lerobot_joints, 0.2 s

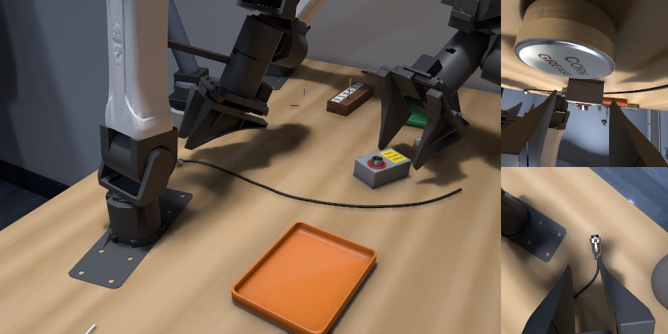R joints 71 8 122 75 78 26, 58 -141 57, -32 -31 -89, -67 74 -1, 36. L joints 34 43 72 69 38 -100, 360 -36 32, -49 -62 -61, 76 -65 5, 70. Camera 374 -735 409, -29 80 -52, 94 34 0
{"right_j1.pos": 71.1, "right_j2.pos": 7.6, "right_j3.pos": 121.8, "right_j4.pos": 74.6, "right_j5.pos": 78.2, "right_j6.pos": 26.5, "right_grip.pos": 48, "left_j1.pos": 34.3, "left_j2.pos": 43.5, "left_j3.pos": 72.4, "left_j4.pos": 69.2, "left_j5.pos": 37.6, "left_j6.pos": -100.0, "left_grip.pos": 94}

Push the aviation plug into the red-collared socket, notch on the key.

{"right_j1.pos": 72.7, "right_j2.pos": 9.5, "right_j3.pos": 121.1, "right_j4.pos": 75.0, "right_j5.pos": 77.6, "right_j6.pos": 30.0, "right_grip.pos": 48, "left_j1.pos": 34.3, "left_j2.pos": 43.5, "left_j3.pos": 72.4, "left_j4.pos": 69.2, "left_j5.pos": 37.6, "left_j6.pos": -100.0, "left_grip.pos": 94}
